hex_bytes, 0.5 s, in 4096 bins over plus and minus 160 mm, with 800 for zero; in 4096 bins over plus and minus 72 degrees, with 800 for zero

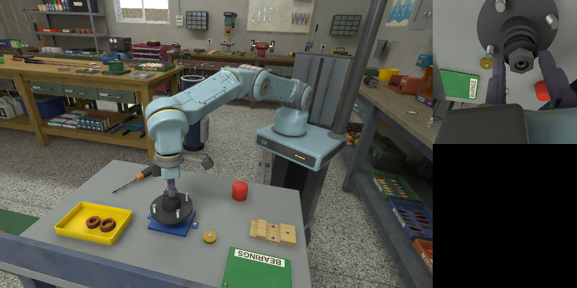R -102 380 465, 0 100 0, -26 0 97, 37. Camera 505, 1 46 89, 100 -3 0

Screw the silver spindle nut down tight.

74E8558007F98091E07C5
